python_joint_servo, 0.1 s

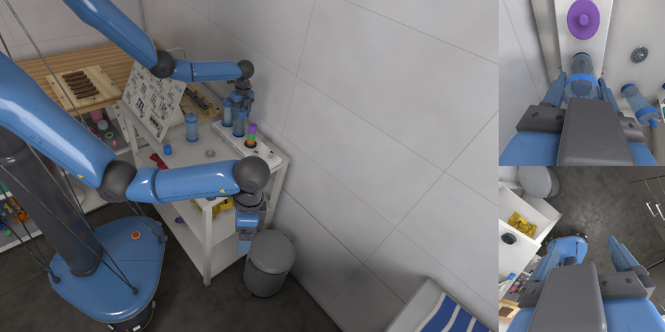R joints 9 30 85 0 -115 -9, 591 -300 267, 0 0 -100, 0 -100 0, 94. L joints 17 34 55 0 -89 -79, 607 372 138, 0 0 -100, -88 -47 0, 58. Torso joints 841. Base. Camera 523 -698 931, 10 69 -72, 99 -4 11
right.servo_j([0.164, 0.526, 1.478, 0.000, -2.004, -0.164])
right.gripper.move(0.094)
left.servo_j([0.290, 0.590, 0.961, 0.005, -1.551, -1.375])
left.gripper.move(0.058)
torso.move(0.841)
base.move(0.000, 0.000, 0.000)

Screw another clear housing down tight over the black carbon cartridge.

right.servo_j([0.163, 0.526, 1.477, 0.000, -2.004, -0.163])
left.servo_j([0.290, 0.593, 0.954, 0.004, -1.550, -1.846])
left.gripper.move(0.045)
